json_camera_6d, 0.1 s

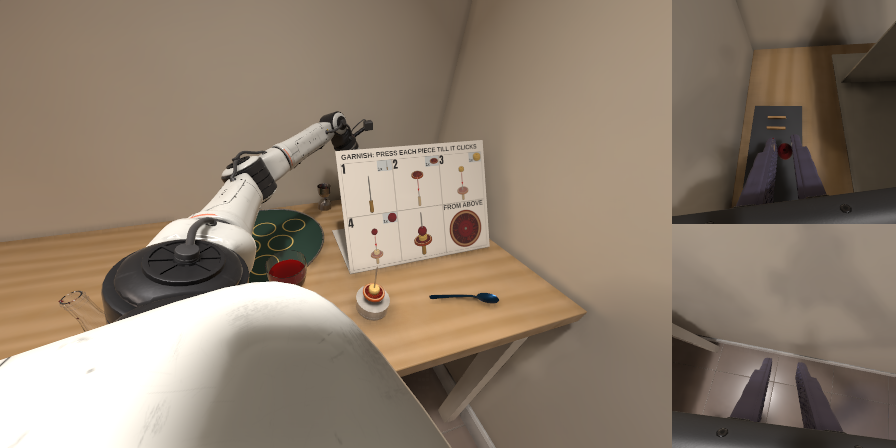R 506 287 -23, 39 69 62, 30 54 -79, 34. L 129 -131 787, 53 55 64, 38 52 -76, 20. Base. Head 63 34. Camera 422, 0 -83 -56
{"right": {"position": [0.506, 0.287, -0.023], "rotation": [0.870, -0.494, 0.000, 0.304, 0.535, -0.788], "gripper": 0.034}, "left": {"position": [0.129, -0.131, 0.787], "rotation": [0.755, -0.653, -0.066, 0.384, 0.520, -0.763], "gripper": 0.020}, "base": [0.000, 0.000, 0.000], "head": [1.100, 0.599]}

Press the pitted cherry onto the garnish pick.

{"right": {"position": [0.505, 0.287, -0.023], "rotation": [0.870, -0.494, 0.000, 0.304, 0.536, -0.788], "gripper": 0.034}, "left": {"position": [0.110, -0.171, 0.758], "rotation": [0.743, -0.668, -0.044, 0.416, 0.512, -0.752], "gripper": 0.018}, "base": [0.000, 0.000, 0.000], "head": [1.099, 0.599]}
